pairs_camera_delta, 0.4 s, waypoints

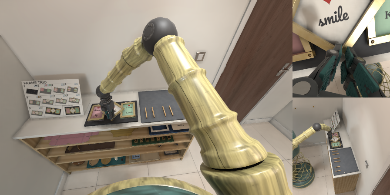R -270 138 848, 0 76 65, 92 25 -30, 10. Base. Head -9 40. Camera 721, 0 -76 -65

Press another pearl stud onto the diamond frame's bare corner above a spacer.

position x=+0 y=-1 z=-1 rotation rx=+0.0 ry=+0.3 rz=-0.4 grip=+13 | base forward=+0 left=+0 turn_left=+0.0 | head pan=+0.1 tilt=+0.0
